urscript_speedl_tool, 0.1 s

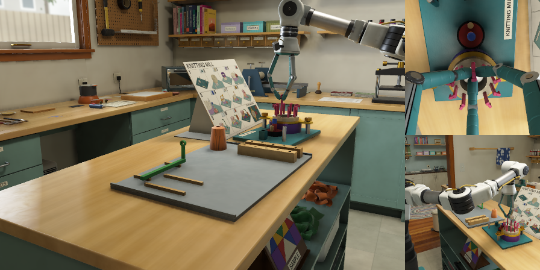R 280 167 1296, -6 100 -1, -34 -1 94, 3, tips 0 -6 199, 8 5 199, -8 5 199. Camera 311, 0 23 97, 100 1 0

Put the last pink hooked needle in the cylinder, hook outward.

speedl(in_tool([0.000, 0.003, 0.013, 0.00, -0.05, 0.00]), a=5)
rq_move(255)
set_thumb([0.000, 0.000, 0.000])
set_index([0.000, 0.000, 0.000])
set_middle([0.000, 0.000, 0.000])
